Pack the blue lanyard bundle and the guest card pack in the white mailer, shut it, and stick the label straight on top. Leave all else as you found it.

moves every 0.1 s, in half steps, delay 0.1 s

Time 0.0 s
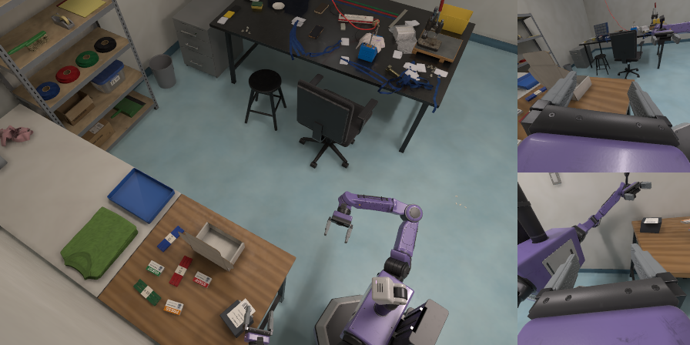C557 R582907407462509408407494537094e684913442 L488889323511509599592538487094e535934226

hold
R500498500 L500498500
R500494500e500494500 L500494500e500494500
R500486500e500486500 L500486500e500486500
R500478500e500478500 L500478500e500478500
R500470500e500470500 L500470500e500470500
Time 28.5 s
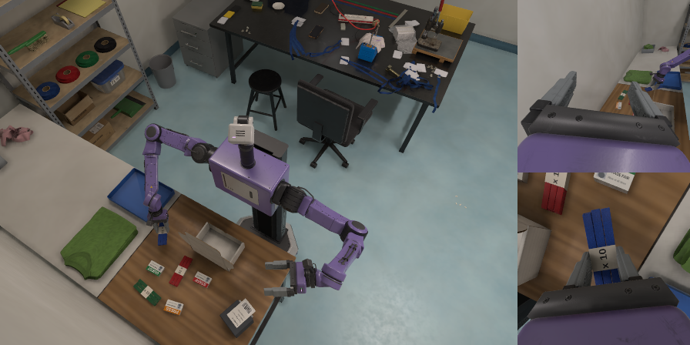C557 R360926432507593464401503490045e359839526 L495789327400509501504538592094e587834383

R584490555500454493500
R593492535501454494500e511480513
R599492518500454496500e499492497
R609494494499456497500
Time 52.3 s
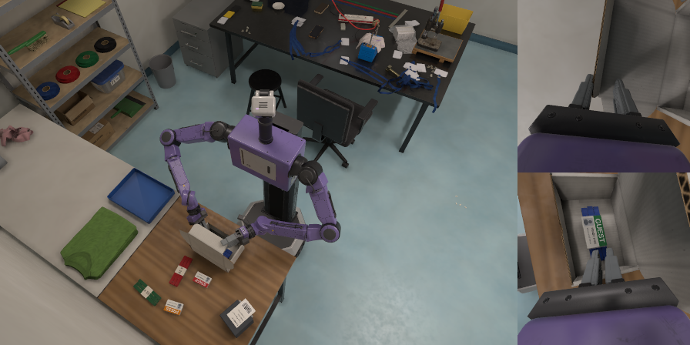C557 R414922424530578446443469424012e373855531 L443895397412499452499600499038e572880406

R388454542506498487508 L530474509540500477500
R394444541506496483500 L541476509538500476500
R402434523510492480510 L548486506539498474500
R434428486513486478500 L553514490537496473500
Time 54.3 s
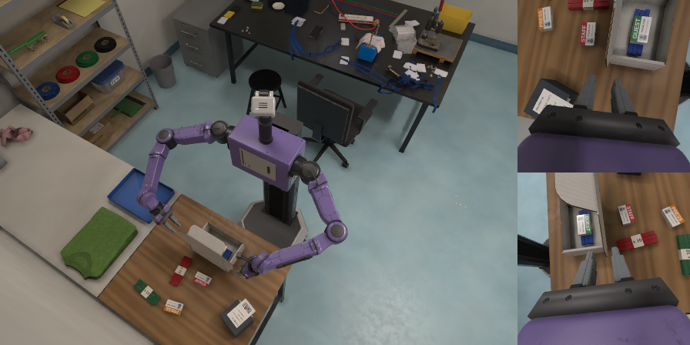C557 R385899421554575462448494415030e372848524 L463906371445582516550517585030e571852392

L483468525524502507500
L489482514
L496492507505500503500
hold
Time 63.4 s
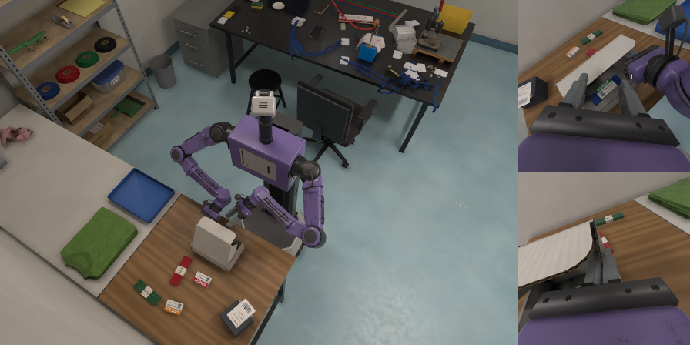C557 R408916424440531426424509565007e383877521 L447893428423551462482539590057e548856389

L462458486492534472503
L462474477490534473500
L462488470489534475504
L462500463487534476500
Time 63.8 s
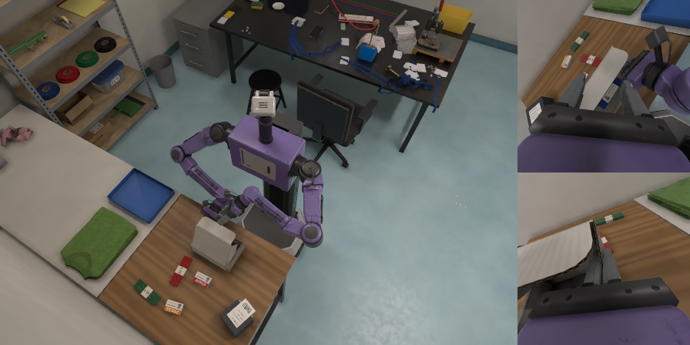C557 R408916424440531426424509565007e383877521 L439884426426563475509546589064e545845387

L464506459487532476500
L467510459487532476500
L471510464489528479504
L477508472490522485500
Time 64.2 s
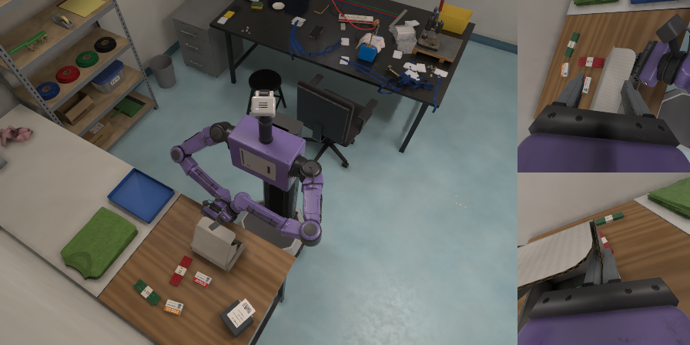C557 R408916424440531426424509565007e383877521 L432885419433572484534550580068e542839387

L485504482494514491500
hold
hold
hold
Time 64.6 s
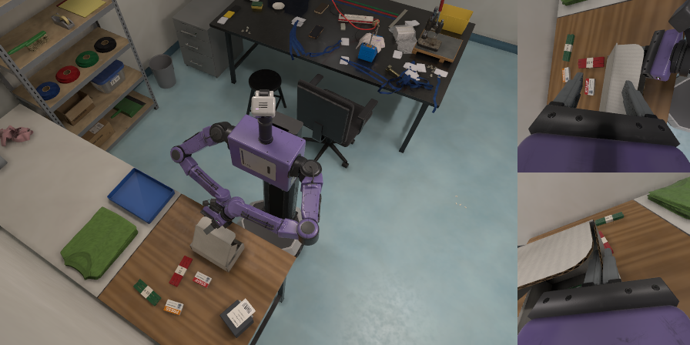C557 R408916424440531426424509565007e383877521 L429886415436576488546550573072e540836387

L502518501501498498500
L503536502501496498500
L504544505
R500502500500500500517 L504538505
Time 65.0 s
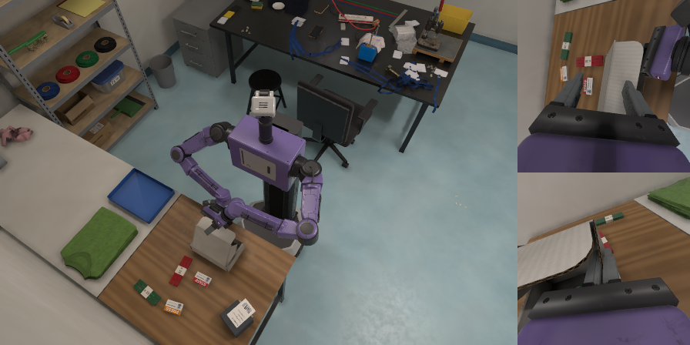C557 R408916424440531426424509565007e383877521 L429890416437577487546550574072e540837387

L502524504
hold
hold
R503498502
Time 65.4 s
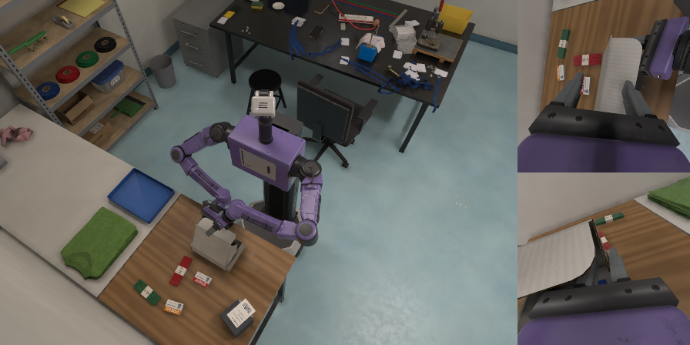C557 R408917424440531426424509565024e383877522 L430894416437577487545550574071e539840387

R516490517
R529484536501500498505
R541480564504500498500e502502532
R537484578507498492500e495492546 Le502508501
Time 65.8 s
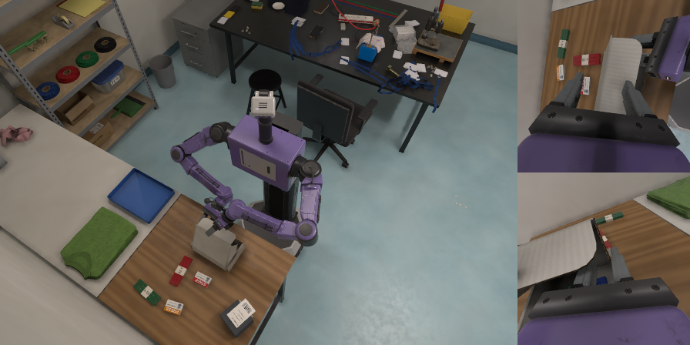C557 R410915427440531426424509565029e383877522 L430894416437577487545550574072e539840387

R497508566515492486500e479460562
R449538542522488478497
R414558523528486473500
R405564518530484469500
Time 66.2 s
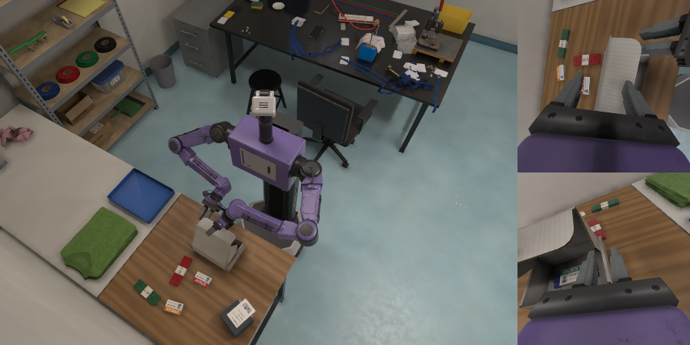C557 R409917439448545427422509561026e380871533 L430893416437577487545550574072e539841387

R407558511532486470500
R410548502532488470497
R415532482533494469500
R421516461533498469497
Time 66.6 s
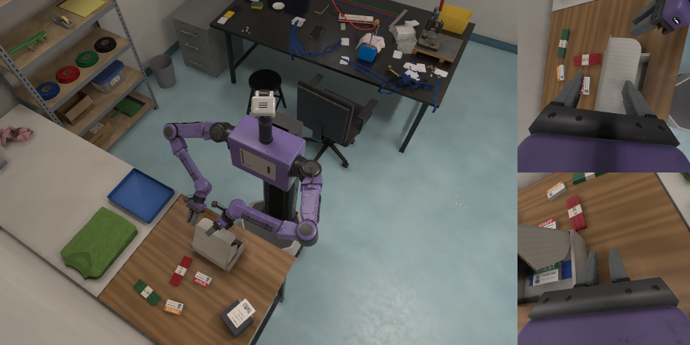C557 R394927441462564433419512557023e376856543 L430894416437577487545550574072e539841387

R432496435534506471500
R443478416534510474497e488510416
R461466402534512474500
R475464398534510474497
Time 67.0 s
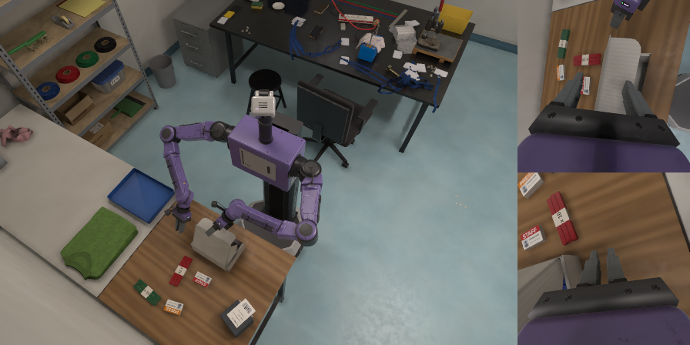C557 R379927428476584452423514563017e374853534 L430894416437577487545550574072e539841387

R499470401532504470500
R519478411530496469497
R543490428525488466500
R557500444521482466497
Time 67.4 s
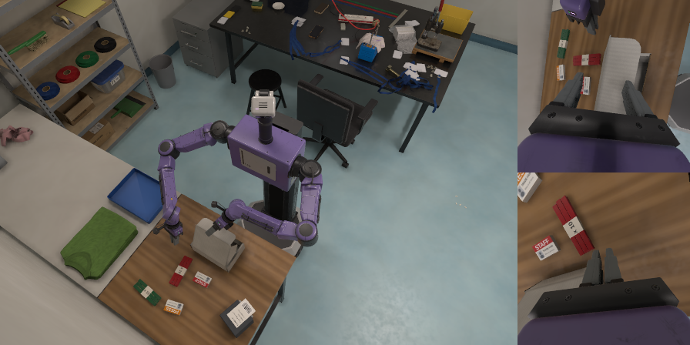C557 R379922410492595471427515567011e374855511 L430894416437577487545550574072e539841387

R566510456516478465500
R570512461513476466497
R573514465513476466500
R575514466513476466500
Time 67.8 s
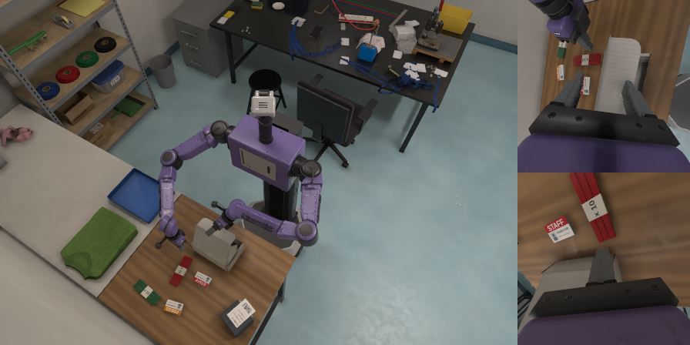C557 R391923402517597482422525558000e379856496 L430894416437577487545550574072e539841387

R577522465513478466500
R580532464512480468500
R580552469509486477500
R575566477504492489500 L502504501
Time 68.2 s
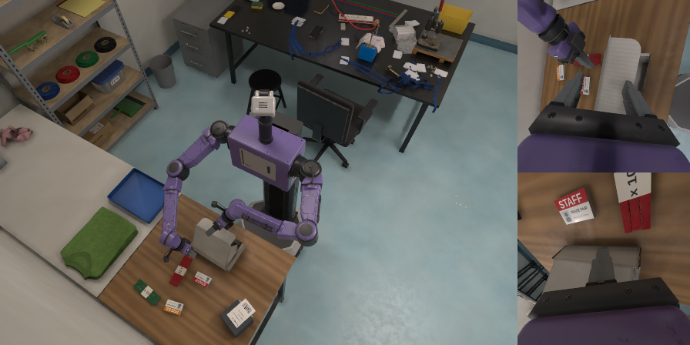C557 R406928395539592494421537550000e388859482 L430894416437577487545550574072e539841387

R557560495 L502518504
R538544511 L505536508500498500494
R518520513 L507550511
R506508509 L506554513500500500485
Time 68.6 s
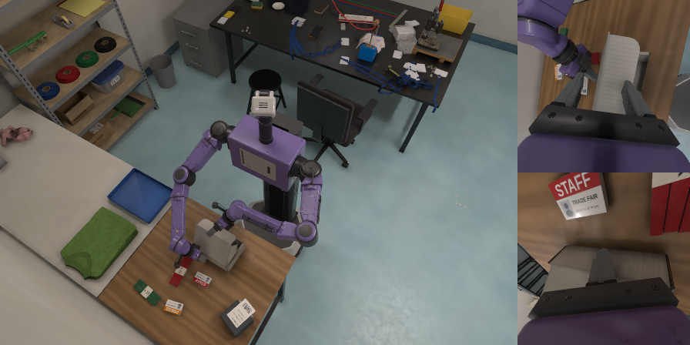C557 R416938394542591497421538548000e395864476 L430898417437577487545550575065e539842387

L508556514
L507556511500500500485
L509560512
L509564512
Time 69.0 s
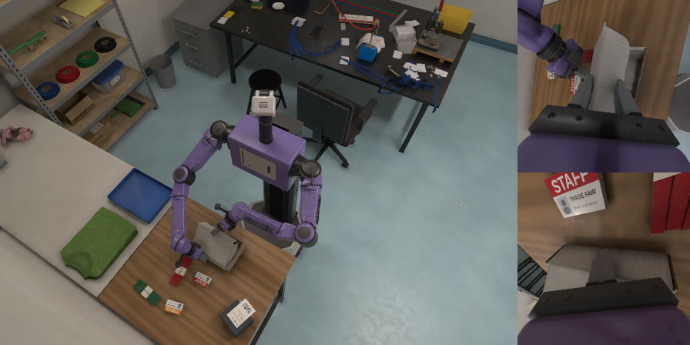C557 R416938395542591496421538549000e395865477 L432907420437576487545550574040e539847388

L507568511e499544509
L505568510
L504564505
L502554501500500500505
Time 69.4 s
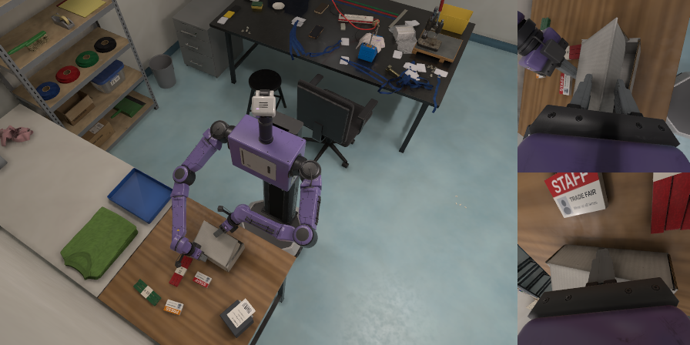C557 R416938395542591496421538549000e395865477 L434918423437576487545550574041e539854390

L504538505
L508524514500500500516
L513520522
L513522522500500500511
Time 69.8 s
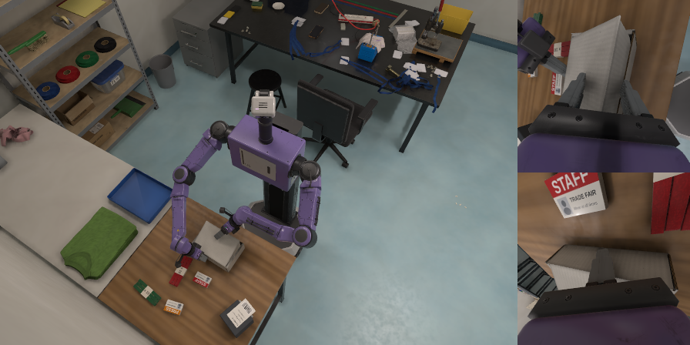C557 R416938395542591496421538549000e395865477 L435925424437576487545550574064e539858391

L513536522
L508542514
L505542508
L502536504501500498500
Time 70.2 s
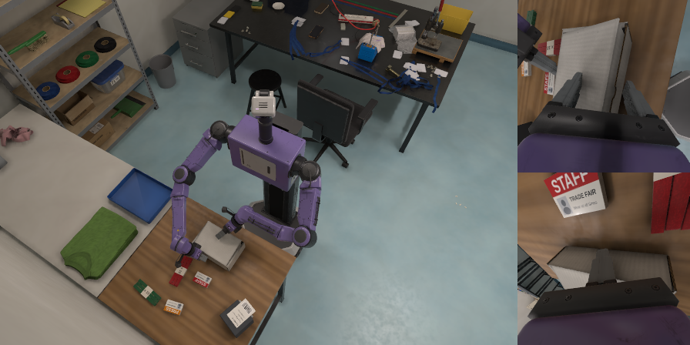C557 R416938395542591496421538549000e395865477 L437931427437576486544550574075e539862392

L501528503
L502522501
L502514501
hold
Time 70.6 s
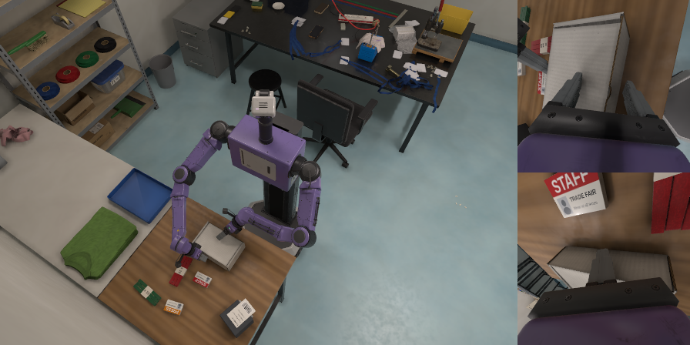C557 R416938395542591496421538549000e395865477 L437935428436576486544551574075e538864393

hold
R495480492 L504482505501500498500
R490456489 L508452507500500500500e511480490
R488426497497500498500e474476512 L511416493498498508500
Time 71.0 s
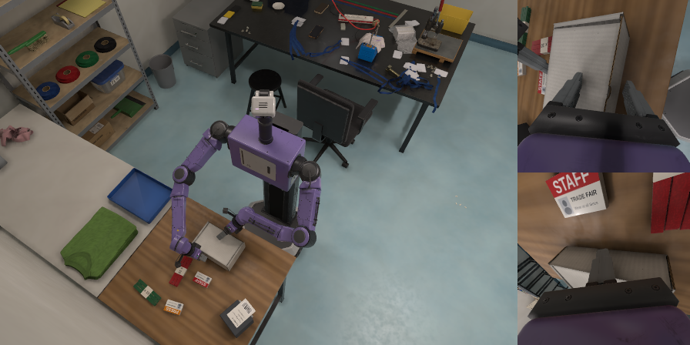C557 R416936394542591496422538549000e395865477 L437934428437576486545551574074e539864393

R484412518495502497500e454478542 L519402472494496517492
R472424551487504494500 L525412443489494526500
R458448577482506491500 L526432418485494533494
R450470591478506489500 L529450398482492538500
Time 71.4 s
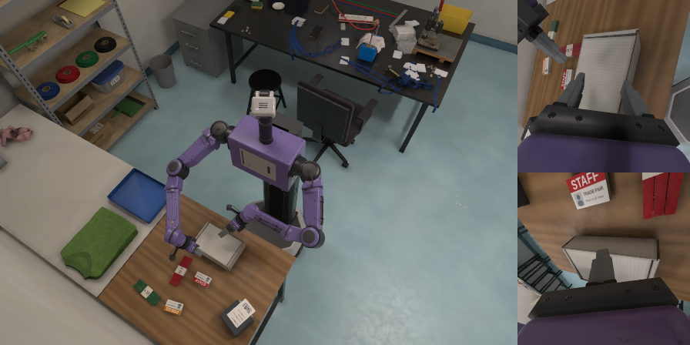C557 R412922399544590491423543548000e387861484 L441918422429567481536559572061e547859390

R449478588479506488500 L532462389482492538494
R461484572483504490500 L540478384481494531500
R472490553488502493500 L545494380479496523495
R485496528 L549516380479496511500
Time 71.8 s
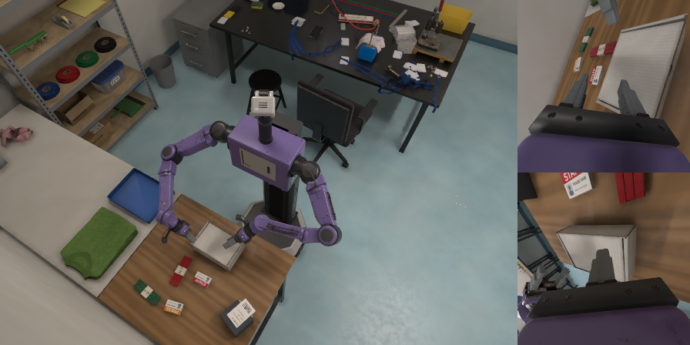C557 R403918414549585478428553544000e377861507 L447911402417548471519573566050e566858392

L550532383479496504495
L553538385479496496500
R500500500 L557538387477496495495e535506519
L561532387474494493500e534504518
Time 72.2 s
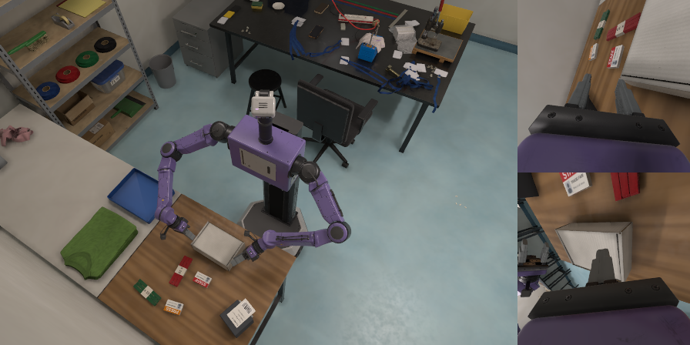C557 R402918416549584477428555543000e376860512 L456916380417542463516581556040e577858396

L566528390470492491495e529506518
L570520393467490489500e526504516
L572518392465490488495
L572516396465490488500
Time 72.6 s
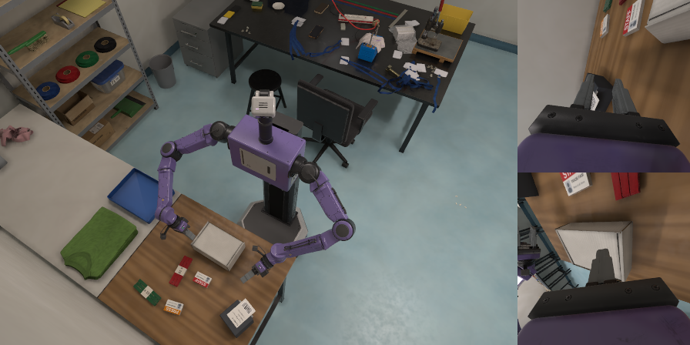C557 R402918416549584477428554543000e376860512 L467921362420539454518589542035e583858399

L568514403467490489500
L555510424473492491500
L541506443481494493500
L521504469490496497500
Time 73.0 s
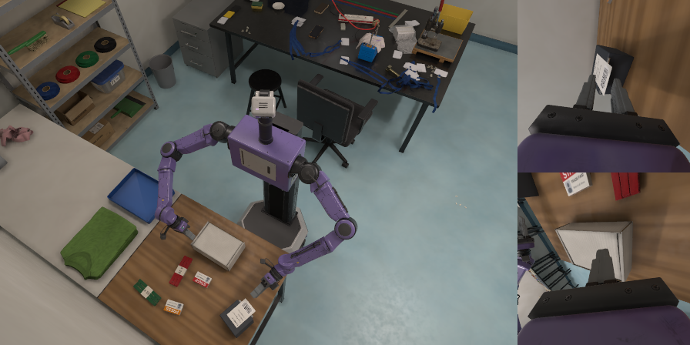C557 R402918416549584477428554543000e376860512 L480924343426533441523595523030e585859401

hold
hold
hold
L491506492
L482516484497498501494
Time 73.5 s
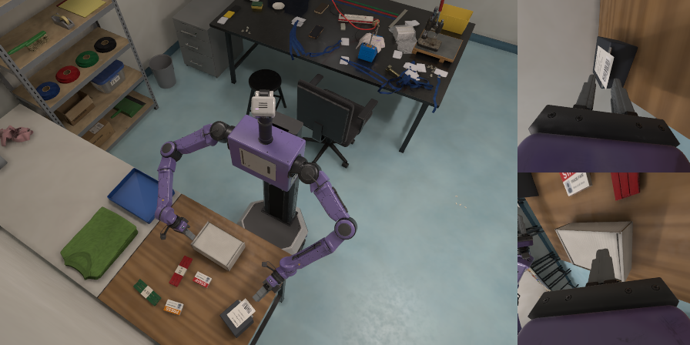C557 R402918416549584477428554543000e376860512 L482924340427532439524595520030e585860401

L471522475
L467526473499500502494
L471518475500500500500
L480512483
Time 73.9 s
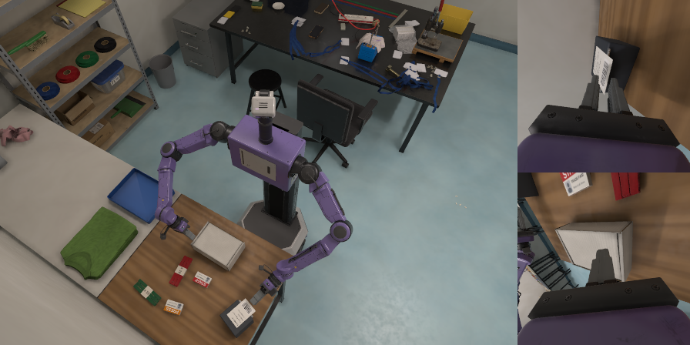C557 R402918416549584477428554543000e376860512 L477927336427530438523595519020e580863399

L489504491
hold
hold
L500500500500500500480
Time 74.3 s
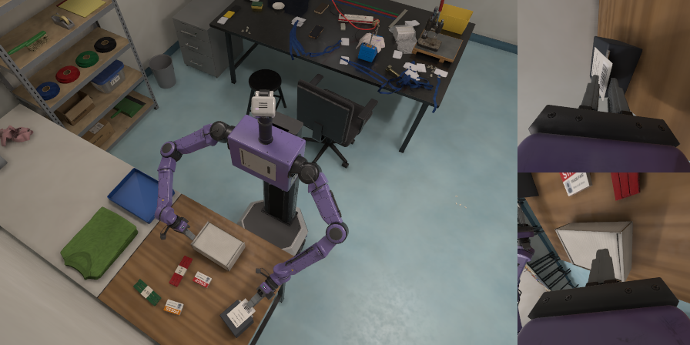C557 R402918416549584477428554543000e376860512 L474929334427531438524595520020e576865398

hold
hold
hold
L502506501
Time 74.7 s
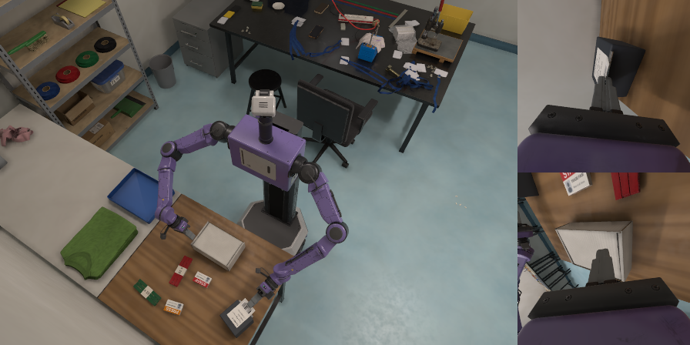C557 R402918417549584477428555543000e376860512 L474928334427529438523596519000e576865398

L500490500e506496501
L497468498
L494438494
L491422492
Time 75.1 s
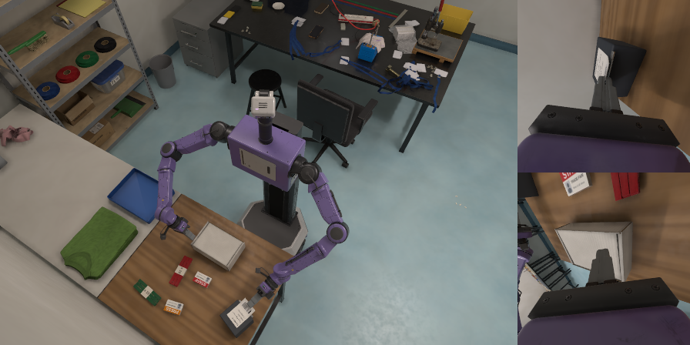C557 R402918416549584477428554543000e376860512 L474926333427530438523595519000e577864399

L491426492
L491442495
L496466495
hold
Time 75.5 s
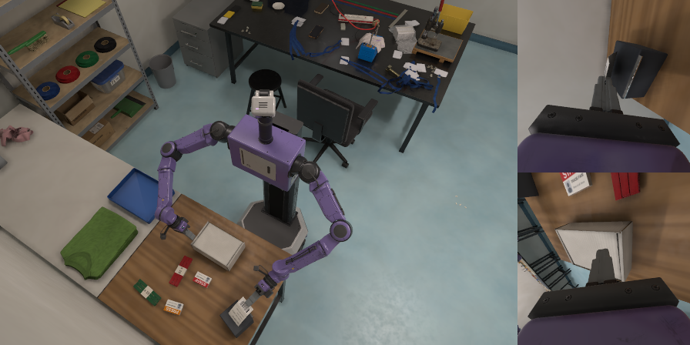C557 R402918416549584477428555543000e376860512 L472913332428531438524595520000e579856397

L500498500
hold
hold
L490500520500498500500
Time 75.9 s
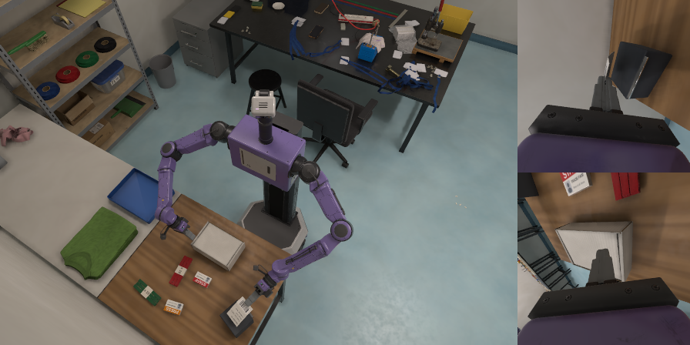C557 R402918416549584477428554543000e376860512 L472911332428531438524595520000e580855396

L480500544500496500500
L467500574500492500500
L459502595500490500500
L454502608500488500500e474520493
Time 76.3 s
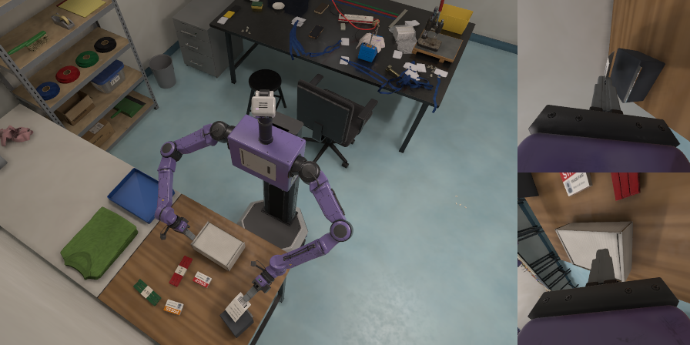C557 R402918416549584477428554543000e376860512 L469911339429531437523595520000e579855396

L452502611500488500500e466528494
L452502611500488500500
L452500611500490500500
L452502614500490500500
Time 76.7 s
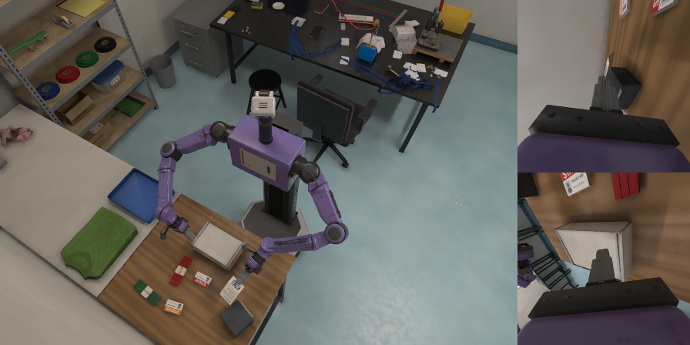C557 R402918416549584477428554543000e376860512 L460911359434531431521595522000e573859395

L452502614500488500500
L452502614500488500500e418548504
L452500611500488500500e411552512
L452502611502488501500e407552519
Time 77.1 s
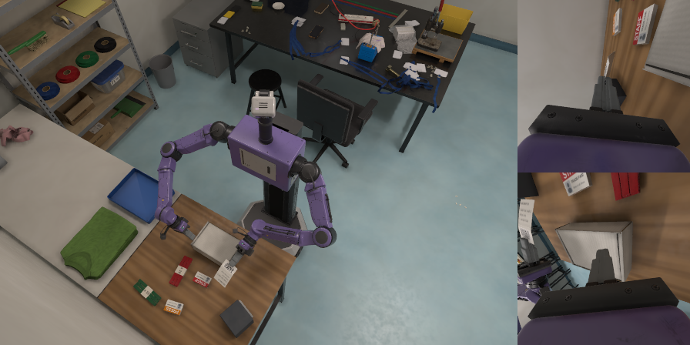C557 R402918416549584477428554543000e376860512 L452912380439531427520595523000e560866394

R500500500 L453502612502488501500e398548525
L453502612500488500500e395546535
L453502612500488500500e394542544
L455504606500488500500e397538550
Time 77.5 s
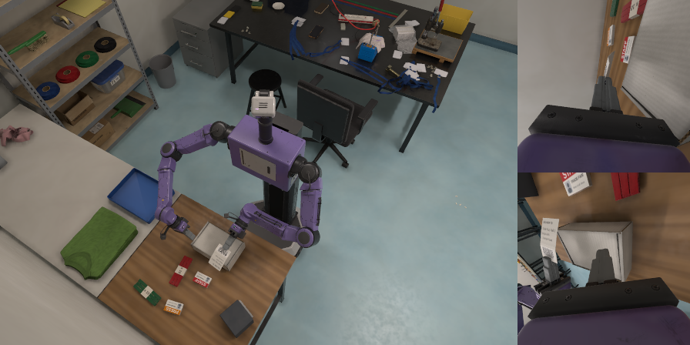C557 R402918416549584477428554543000e376860512 L443912401444531423518595525000e542875398

L461510596500490500500e410532553
L477526565
R504500498 L492542537
R520502491500502500500 L504552516
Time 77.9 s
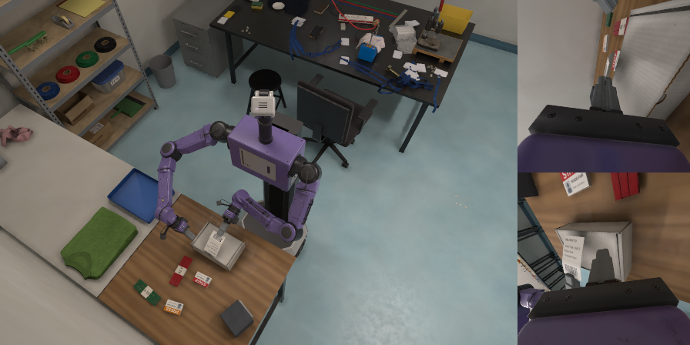C557 R402918416549584477428554543000e376860512 L436913417449531420516595526000e525881407

R542506481 L511554513
R568508469 L511548513
R588514459 L509542512
R596524453498502499500 L505526508
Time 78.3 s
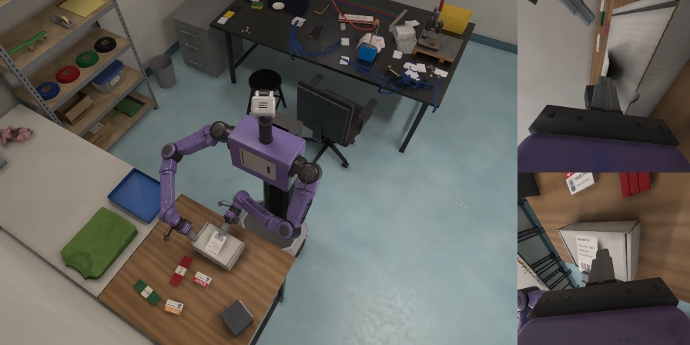C557 R408919413549584476429554544000e377862509 L437924421449531419516595526000e524885411

R592536455e531536449
R572544462e532536459
R549546473
R524540487
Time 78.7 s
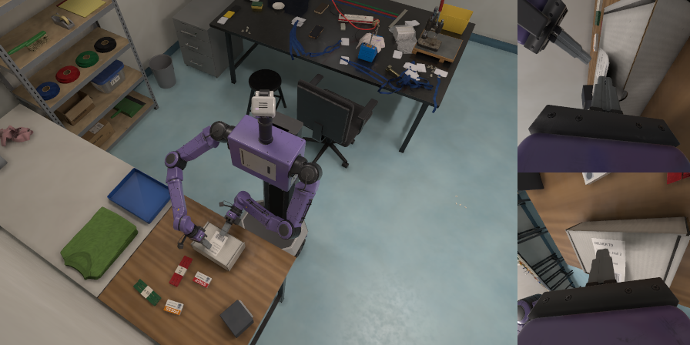C557 R425925405550583476429555544000e382867500 L437927422449531419516595526000e524886412

R509530496
R502516501
hold
hold
